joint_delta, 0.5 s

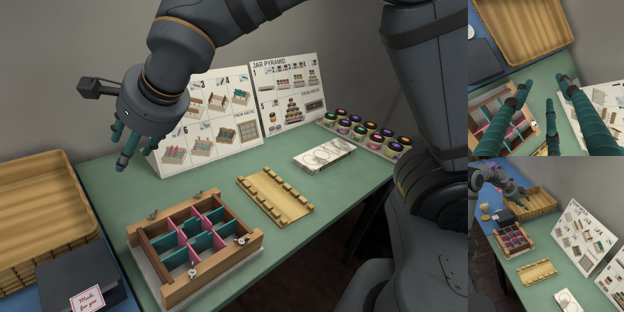R joints 68 -98 25 99 -39 31 127, 601 55 228, 57 6 -82, 81 15 57, 60. Torso joints 728. Base. Camera 163 255 539, 52 -64 -57, -74 -67 8

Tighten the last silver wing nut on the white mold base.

done
